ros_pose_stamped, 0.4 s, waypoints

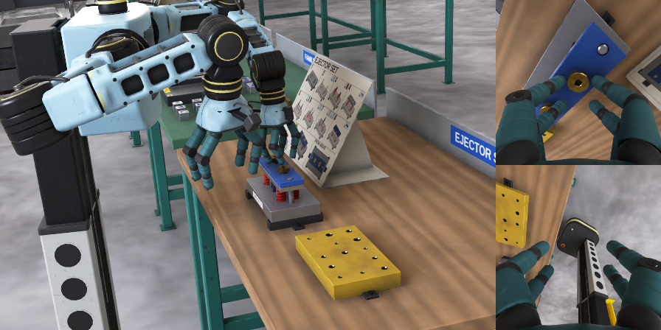R 245 -435 1117, -7 12 -99, -86 -52 0, 70, tips 19 -44 131, 19 43 131, -19 43 131, -19 -43 131. L 392 90 949, 6 -6 -100, 67 74 0, 31, tips 19 24 131, 19 -24 131, -19 -23 131, -19 23 131. Base. Camera 227 -1545 1521, 5 94 -34, 99 -8 -8
right_pose: {position: {x: 0.2446, y: -0.4348, z: 1.1173}, orientation: {x: -0.868, y: 0.491, z: 0.061, w: 0.036}}
right_gripper: {position: 0.0704}
right_thumb: {thumb_x: 0.0188, thumb_y: -0.0435, thumb_z: 0.1305}
right_index: {index_x: 0.0186, index_y: 0.0430, index_z: 0.1310}
right_middle: {middle_x: -0.0186, middle_y: 0.0428, middle_z: 0.1310}
right_ring: {ring_x: -0.0186, ring_y: -0.0429, ring_z: 0.1309}
left_pose: {position: {x: 0.3924, y: 0.0902, z: 0.9486}, orientation: {x: 0.361, y: 0.932, z: -0.016, w: 0.037}}
left_gripper: {position: 0.0314}
left_thumb: {thumb_x: 0.0191, thumb_y: 0.0236, thumb_z: 0.1307}
left_index: {index_x: 0.0186, index_y: -0.0240, index_z: 0.1311}
left_middle: {middle_x: -0.0186, middle_y: -0.0231, middle_z: 0.1306}
left_ring: {ring_x: -0.0186, ring_y: 0.0229, ring_z: 0.1308}
base: {forward: 0.0000, left: 0.0000, turn_left: 0.000}

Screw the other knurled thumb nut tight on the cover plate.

right_pose: {position: {x: 0.2446, y: -0.4349, z: 1.1171}, orientation: {x: -0.868, y: 0.491, z: 0.060, w: 0.035}}
right_gripper: {position: 0.0707}
right_thumb: {thumb_x: 0.0188, thumb_y: -0.0437, thumb_z: 0.1305}
right_index: {index_x: 0.0186, index_y: 0.0432, index_z: 0.1310}
right_middle: {middle_x: -0.0186, middle_y: 0.0429, middle_z: 0.1310}
right_ring: {ring_x: -0.0186, ring_y: -0.0435, ring_z: 0.1309}
left_pose: {position: {x: 0.3971, y: 0.0993, z: 0.9486}, orientation: {x: 0.079, y: 0.996, z: -0.002, w: 0.039}}
left_gripper: {position: 0.0220}
left_thumb: {thumb_x: 0.0191, thumb_y: 0.0196, thumb_z: 0.1307}
left_index: {index_x: 0.0186, index_y: -0.0190, index_z: 0.1311}
left_middle: {middle_x: -0.0186, middle_y: -0.0191, middle_z: 0.1305}
left_ring: {ring_x: -0.0186, ring_y: 0.0189, ring_z: 0.1308}
base: {forward: 0.0001, left: -0.0001, turn_left: 0.000}
